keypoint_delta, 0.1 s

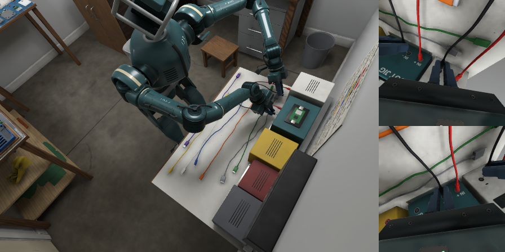R 255 934 569, 54 84 -6, 57 -31 76, 10. L 317 926 671, 23 84 -50, 56 31 77, 10. Base. Camera 982, -14 86 48, 99 15 0

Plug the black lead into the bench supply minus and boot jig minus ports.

R506502495505496508494502493 L506501495494497492505503507 B500500500
